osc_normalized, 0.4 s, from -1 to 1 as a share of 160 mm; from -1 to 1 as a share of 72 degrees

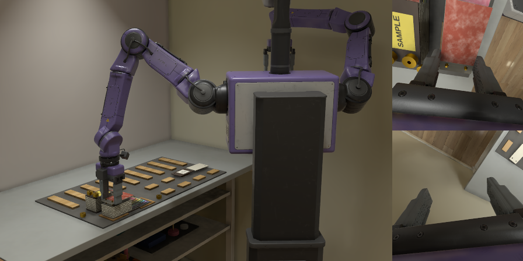R 484 -75 461, 0 0 -100, 0 100 0, 94. L 66 564 73, 0 1 -100, -63 -78 0, 55. Base. Camera -1448 280 678, 97 -1 -24, -1 -100 -1

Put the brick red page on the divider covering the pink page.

[0.000, 0.000, 0.000, 0.000, 0.000, 0.000, -1.00, 0.001, 0.000, -0.014, 0.000, 0.000, 0.000, 0.00, 0.000, 0.000, 0.000]
